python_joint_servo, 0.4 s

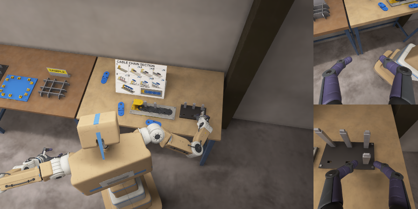R joints -40 41 48 78 -38 -13 143, 210 -735 89, 57 -35 -74, -52 -86 0, 38, tips 0 -27 146, 0 27 146. L joints 4 104 -60 128 4 4 149, 279 361 190, 48 -49 -72, -72 -70 0, 68, tips 0 43 146, 0 -42 147. Torso joints 667. Base. Camera -540 -95 1895, 47 -17 -87, -36 -93 -1
right.servo_j([-0.698, 0.709, 0.839, 1.366, -0.655, -0.229, 2.498])
right.gripper.move(0.038)
right.move_thumb(0.000, -0.027, 0.146)
right.move_index(0.000, 0.027, 0.146)
left.servo_j([0.063, 1.813, -1.046, 2.229, 0.072, 0.065, 2.608])
left.gripper.move(0.068)
left.move_thumb(0.000, 0.043, 0.146)
left.move_index(0.000, -0.042, 0.147)
torso.move(0.667)
base.move(0.000, 0.000, 0.000)

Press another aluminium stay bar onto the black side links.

right.servo_j([-0.604, 0.743, 0.759, 1.242, -0.620, -0.201, 2.449])
right.gripper.move(0.026)
right.move_thumb(0.000, -0.020, 0.146)
right.move_index(0.000, 0.021, 0.146)
left.gripper.move(0.069)
left.move_index(0.000, -0.043, 0.146)
